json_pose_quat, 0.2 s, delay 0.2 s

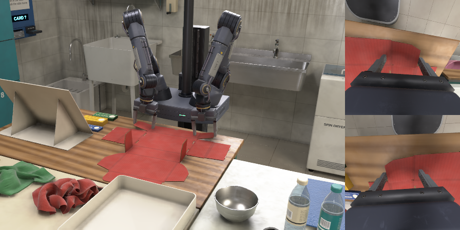R 357 -74 27, 1 -11 -99, -6 99 -11, 89. L 339 239 27, -1 11 -99, -6 99 11, 89. Base. Camera 1903 727 751, -86 -36 -36, -39 92 2
{"right": {"position": [0.357, -0.074, 0.027], "rotation": [0.001, -0.028, 0.998, -0.056], "gripper": 0.089}, "left": {"position": [0.339, 0.239, 0.027], "rotation": [0.004, 0.031, -0.998, -0.054], "gripper": 0.089}, "base": [0.000, 0.000, 0.000]}

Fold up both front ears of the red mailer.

{"right": {"position": [0.357, -0.075, 0.047], "rotation": [-0.002, -0.029, 0.999, 0.038], "gripper": 0.088}, "left": {"position": [0.339, 0.241, 0.048], "rotation": [-0.001, 0.029, -0.999, 0.037], "gripper": 0.088}}
